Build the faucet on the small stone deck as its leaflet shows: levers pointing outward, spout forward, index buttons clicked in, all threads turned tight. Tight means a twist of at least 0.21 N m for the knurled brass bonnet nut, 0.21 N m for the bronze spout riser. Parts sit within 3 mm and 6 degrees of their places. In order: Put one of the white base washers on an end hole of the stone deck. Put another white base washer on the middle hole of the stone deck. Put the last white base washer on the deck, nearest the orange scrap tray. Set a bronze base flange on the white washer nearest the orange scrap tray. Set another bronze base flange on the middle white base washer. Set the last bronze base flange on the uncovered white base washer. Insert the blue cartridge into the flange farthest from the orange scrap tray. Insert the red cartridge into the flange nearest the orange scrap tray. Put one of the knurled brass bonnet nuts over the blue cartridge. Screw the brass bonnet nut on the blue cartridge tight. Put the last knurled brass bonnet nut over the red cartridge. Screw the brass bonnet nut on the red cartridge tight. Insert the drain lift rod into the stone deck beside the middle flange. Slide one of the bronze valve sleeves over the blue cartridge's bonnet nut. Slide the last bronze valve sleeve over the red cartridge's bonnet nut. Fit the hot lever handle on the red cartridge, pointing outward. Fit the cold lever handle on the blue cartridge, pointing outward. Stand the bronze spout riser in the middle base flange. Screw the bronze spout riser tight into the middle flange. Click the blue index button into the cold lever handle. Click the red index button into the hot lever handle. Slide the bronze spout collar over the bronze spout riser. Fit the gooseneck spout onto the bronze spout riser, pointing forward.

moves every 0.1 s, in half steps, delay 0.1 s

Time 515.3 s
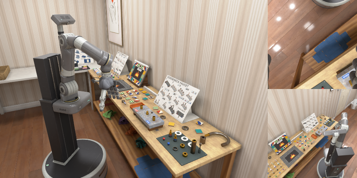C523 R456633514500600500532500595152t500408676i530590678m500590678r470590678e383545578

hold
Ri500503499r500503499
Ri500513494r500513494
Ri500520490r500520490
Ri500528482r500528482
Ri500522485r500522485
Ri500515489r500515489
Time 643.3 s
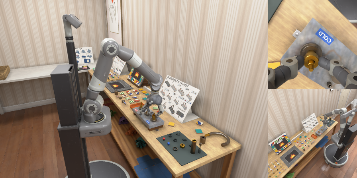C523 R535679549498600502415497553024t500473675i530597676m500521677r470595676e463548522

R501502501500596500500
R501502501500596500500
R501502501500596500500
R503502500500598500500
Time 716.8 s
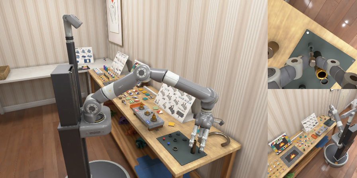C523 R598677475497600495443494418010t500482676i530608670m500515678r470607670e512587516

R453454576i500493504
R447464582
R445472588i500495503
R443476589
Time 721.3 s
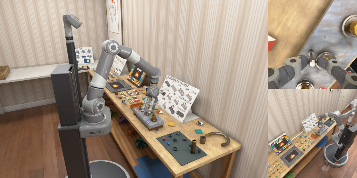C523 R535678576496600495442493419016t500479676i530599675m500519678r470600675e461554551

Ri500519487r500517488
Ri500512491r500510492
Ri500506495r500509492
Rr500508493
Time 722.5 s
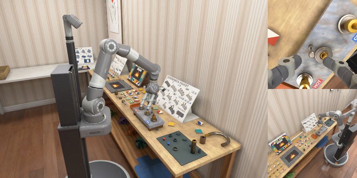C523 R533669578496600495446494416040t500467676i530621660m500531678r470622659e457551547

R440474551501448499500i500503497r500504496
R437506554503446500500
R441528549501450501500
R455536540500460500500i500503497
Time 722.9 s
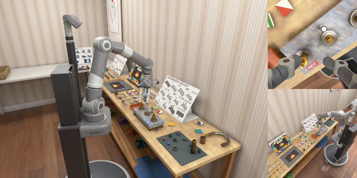C523 R521663588499600495480495402040t500467676i530619662m500531678r470622660e450548542

R470530527500474500500
R484516512501488501500i500503497
Ri500503497
Ri500503497
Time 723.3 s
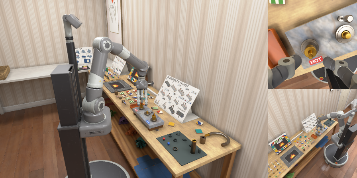C523 R514670595500600495501495400040t500467676i530618663m500531678r470622660e449548544

R500500500500500500500
R500502500i500505496
R500512500
R501522499
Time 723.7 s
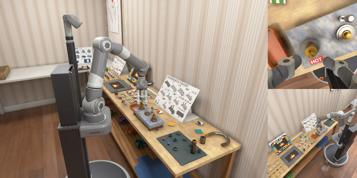C523 R513670595500600495502495400040t500467676i530616664m500531678r470622660e449548545

R500538500i500505496
R500546500i500505496
R500540500
R500526500
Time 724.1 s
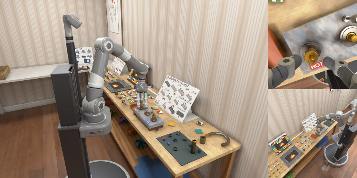C523 R514677595500600495501495400040t500467676i530622659m500531678r470622660e451550548

R499514499i500502498
R500504500
hold
hold
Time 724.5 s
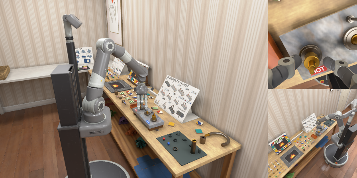C523 R514681595500600495501495400040t500467676i530623659m500531678r470622660e453551550

R500500500500518500500t500504500i500502498m500495500r500503497
R500500500500536500500t500505500
R500500500500540500500t500505500m500495500
R500500500500540500500t500505500m500495500
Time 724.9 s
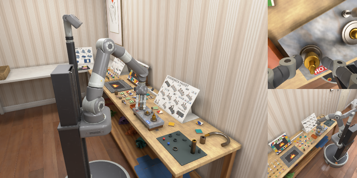C523 R514681595499600495484495401033t500470676i530622659m500527678r470621660e452551551

R500500500500542500500t500505500m500495500
R500500500500542500500t500505500m500495500
R500500500500540500500t500501499m500498499
R499500499500540500500t500512495i500500499m500480492r500502498
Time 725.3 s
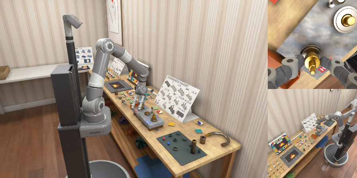C523 R514681595497600496454495412026t500474676i530622659m500524679r470621660e452551552

R499500499500542500500t500524489i500497502m500463481r500498501
R500498500500538500500t500533484i500494505m500452472r500495504
R500498500500524500500i500494505r500493505
Ri500495504r500495504
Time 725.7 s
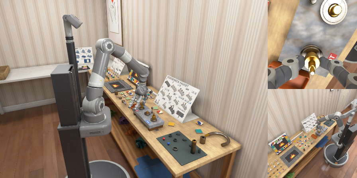C523 R513681595496600497430495429022t500475675i530614666m500521677r470614666e451552553

Ri500496503r500497502
Ri500496503
R500496500500502500500r500500499
R500496500500512500500
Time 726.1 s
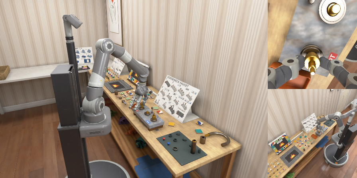C523 R513682595496600497429495429022t500475675i530610669m500521677r470607671e451552553

R500496500500524500500
R500496500500528500500
R501496499500526500500
R500496500501516499500
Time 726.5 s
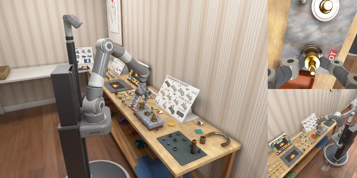C523 R513682595496600497419495442022t500476675i530609670m500521677r470603674e451552554

hold
hold
Rt500524490m500463482r500504497
R500496500t500508497m500487495r500502499
Rt500499500m500501500r500501500
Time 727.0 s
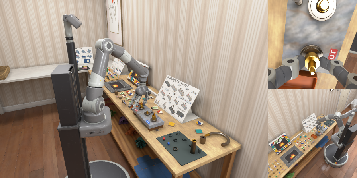C523 R513682595496600498417495445022t500476675i530609670m500521677r470602674e451552554

Rt500498500m500502500
R500498500500502500500t500497500m500502500
Rt500496500m500503500
R499500499t500488500i500508494m500512500r500511493
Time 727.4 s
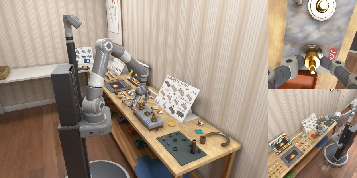C523 R513681595496600498416496445028t500473675i530609670m500524678r470603674e451552554

Rt500490501i500507495r500512492
Rt500493501m500508500
Ri500505496r500511491
Rt500499500i500505495r500510492
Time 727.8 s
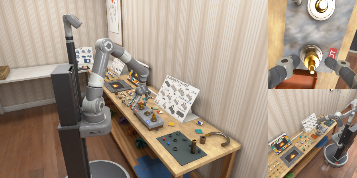C523 R513681595496600498416495446048t500463676i530615666m500535678r470613667e450552554

Ri500505496r500509492
R500494500i500506495r500508493
R500470500r500505496
R503442497i500505496r500505496
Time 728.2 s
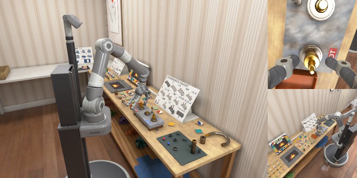C523 R513681595496600498416495446049t500463676i530618663m500535678r470620661e450552553

R515432484500496500500i500505496
R534440469500490500500i500504496r500501499
R556464448500484500500r500501499
R569488433500478500500i500503497
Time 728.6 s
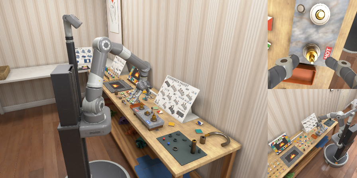C523 R517667591497600498418496442049t500463676i530623659m500535678r470624658e448549546

R576498428500476500500
R577500427500476500500
R574500427500478500500i500505496
R576500428499478499500
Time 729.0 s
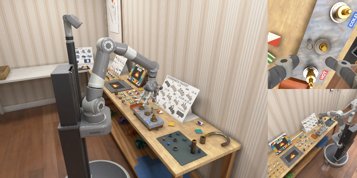C523 R533666576497600498430496429050t500463676i530622660m500535678r470623658e455550545

R577500427499476499500i500503498
R574500427500476500500
R574498427501478499500
R577500427500478497500
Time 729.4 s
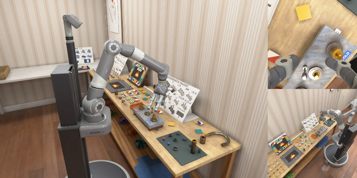C523 R550666560497600497444496417050t500463676i530626656m500535678r470623658e465553545

R576500428500476497500
R576500428501476499500
R574502427500478500500
R576506426499478499500
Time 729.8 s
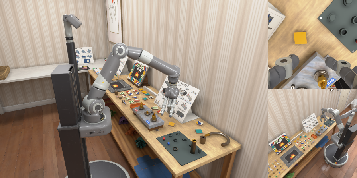C523 R567666544498600497460497409050t500463676i530624658m500535678r470623658e477559543

R574512427500476497500
R573518429500476497500
R573528431501478499500
R572534433501478499500
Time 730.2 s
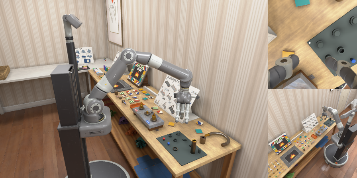C523 R584668527498600496477496403050t500463676i530624658m500535678r470623658e492567538

R569540433500480497500
R569544433500480497500
R569546436500480497500
R568546437499480499500
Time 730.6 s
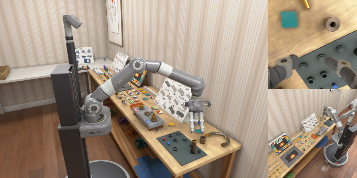C523 R599677512499600497494497400050t500463676i530624658m500535678r470623658e507580530

R554538449499482499500
R541528461500488497500
R523512481500494497500
R507504495
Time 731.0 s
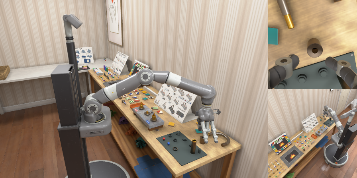C523 R612685500499600496507496400050t500463676i530624658m500535678r470623658e517595521

hold
hold
R501510499
R503522500
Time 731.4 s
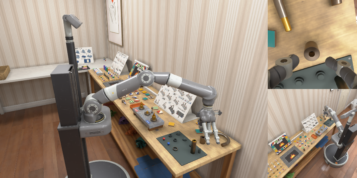C523 R613686500500600496507496400050t500463676i530624658m500535678r470623658e518596521

R501538501
R500546500
R499540499
R499526499
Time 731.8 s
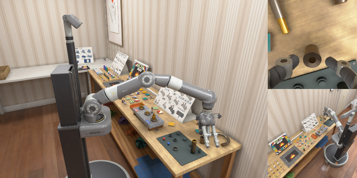C523 R613693500500600496507496400050t500463676i530624658m500535678r470623658e519599521

R500512500
hold
hold
hold
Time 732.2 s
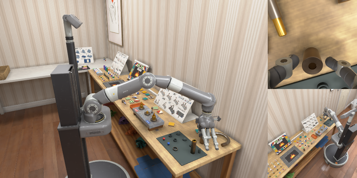C523 R613697500500600496507496400050t500463676i530624658m500535678r470623658e520601521

Rt500505500i500501499m500495500
hold
Rt500505500m500495500
Rt500505500m500495500
Rt500505500m500495500
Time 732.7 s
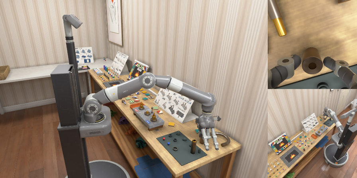C523 R613697500500600496507496400041t500467676i530623658m500531678r470623658e520601521

Rt500505500m500495500
Rt500501500m500495500
Rt500503499m500495498r500501499
Rt500508498i500498501m500487496r500498502
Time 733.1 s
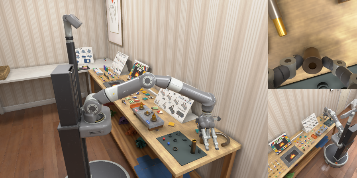C523 R613697500500600496507496400034t500470676i530623659m500527679r470623658e520601521

Rt500514496i500494505m500480493r500494505
R500496500t500515495i500491507m500479492r500491507
R500488500t500515495i500493505m500478492r500491507
R496474502t500515495i500495504r500492506
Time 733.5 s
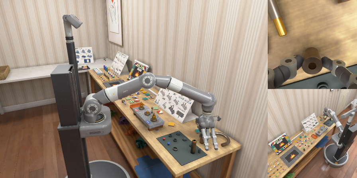C523 R613696500500600496507496400031t500471676i530613667m500525678r470616664e520601521

R488458508i500498501r500492505
R473442518r500492505
R455430529
R442424537i500496502r500493504
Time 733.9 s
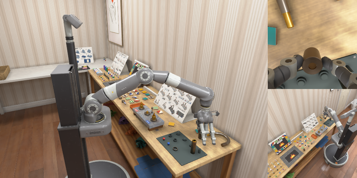C523 R609686502500600496507496400031t500471676i530608670m500526678r470607670e516593523

R440422540i500494503
R435428541i500494504r500495503
R431434543i500494503r500496502
R424446547
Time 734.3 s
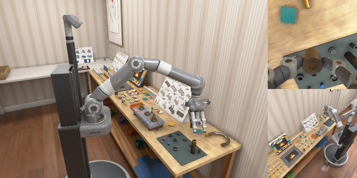C523 R595670511501600496507496400031t500471676i530603673m500525678r470601674e502575529

R419458551
R416472554i500497501r500498501
R412484555i500496501
R411494557
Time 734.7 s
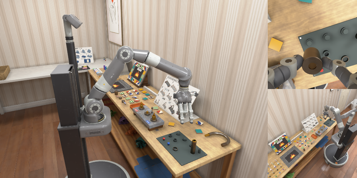C523 R577662522501600496507496400031t500471676i530598675m500526678r470598675e486561533

R411498557
R411500557
R412500555
R412500555
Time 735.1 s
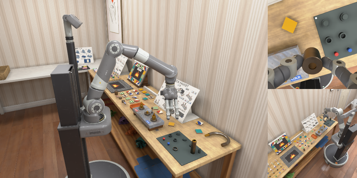C523 R557662535501600496507496400031t500471676i530595676m500525678r470597676e469552534

R412498555
R422498550
R437500540
R460500526
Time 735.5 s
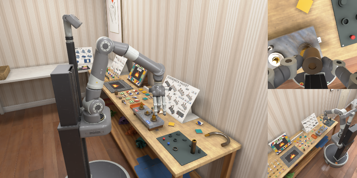C523 R539662546501600496507496400031t500471676i530595676m500525678r470597676e454547531

R484500512
hold
R501500499501502501500
hold
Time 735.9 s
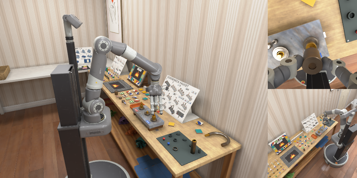C523 R535662549500600496507496400031t500471676i530595676m500525678r470597676e451546529

hold
R500530500
R500556500500500503500
R500550500
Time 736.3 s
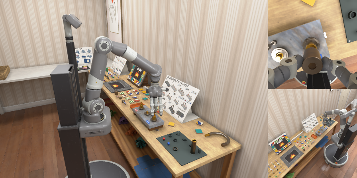C523 R535666549500600496506496400031t500471676i530595676m500525678r470597676e452546530

R499530499
R499524499
R500532500
R500534500
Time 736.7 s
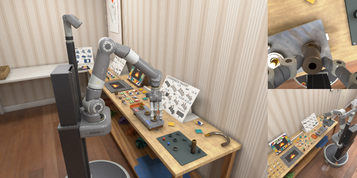C523 R535674548499600496507497400031t500471676i530595676m500526678r470597676e457548533

R500528500
R500514500
R500504500
hold
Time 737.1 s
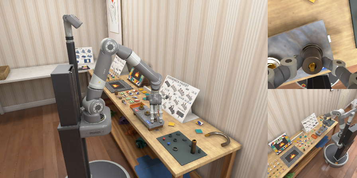C523 R535679549499600496506497400031t500471676i530595676m500526678r470597676e460549535

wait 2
Rt500511497m500483495
Rt500504499m500494499
Rt500499500m500501500
Rt500498500m500502500
Rt500497500m500503500
Rt500496500m500504500
Rt500492500i500513493m500507500r500513492
Rt500494500i500520489r500520488
